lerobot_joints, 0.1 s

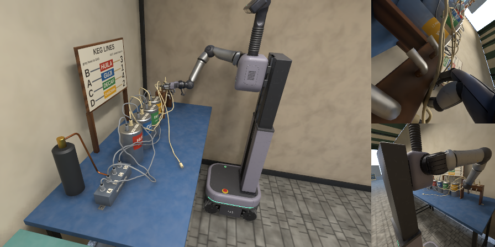R joints 102 27 30 95 -43 61 -102, 638 -85 231, 98 -20 -7, 21 97 12, 23, tips 10 22 104, 20 57 105, 6 58 105, -8 34 55. Torso joints 815. Base. Camera 232 1335 726, 13 -87 -48, -98 -18 5
{"j1.pos": 102.2, "j2.pos": 27.5, "j3.pos": 30.2, "j4.pos": 95.2, "j5.pos": -42.7, "j6.pos": 60.6, "j7.pos": -102.3, "grip.pos": 29, "thumb_x.pos": 9.6, "thumb_y.pos": 21.7, "thumb_z.pos": 104.2, "index_x.pos": 19.8, "index_y.pos": 57.3, "index_z.pos": 105.2, "middle_x.pos": 5.7, "middle_y.pos": 57.7, "middle_z.pos": 105.2, "ring_x.pos": -8.3, "ring_y.pos": 33.9, "ring_z.pos": 54.9, "t1.pos": 814.9, "forward.pos": 0.0, "left.pos": 0.0, "turn_left.pos": 0.0}

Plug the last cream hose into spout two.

{"j1.pos": 102.0, "j2.pos": 27.5, "j3.pos": 30.1, "j4.pos": 94.8, "j5.pos": -42.8, "j6.pos": 60.4, "j7.pos": -102.0, "grip.pos": 38, "thumb_x.pos": 17.3, "thumb_y.pos": 14.2, "thumb_z.pos": 104.7, "index_x.pos": 19.5, "index_y.pos": 57.1, "index_z.pos": 105.1, "middle_x.pos": 5.7, "middle_y.pos": 58.1, "middle_z.pos": 105.1, "ring_x.pos": -8.3, "ring_y.pos": 33.9, "ring_z.pos": 54.9, "t1.pos": 814.7, "forward.pos": 0.0, "left.pos": -0.1, "turn_left.pos": 0.0}
